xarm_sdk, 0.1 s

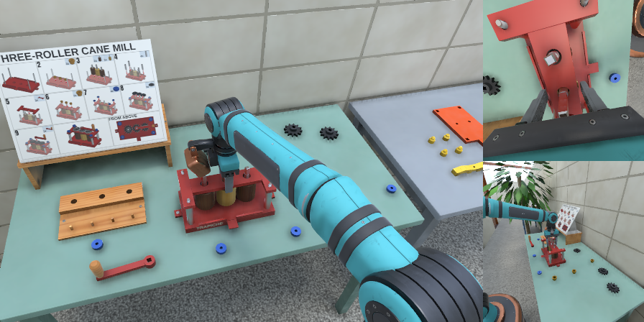R 636 -116 121, 0 -1 -100, -91 42 0, 63. Camera 127 289 869, 51 -47 -72, -65 -76 4
arm.set_servo_cartesian([635.6, -116.5, 121.4, -180.0, -0.3, -114.9])
arm.set_gripper_position(484)

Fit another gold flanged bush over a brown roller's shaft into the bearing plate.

arm.set_servo_cartesian([635.7, -116.5, 132.1, -180.0, -0.2, -114.9])
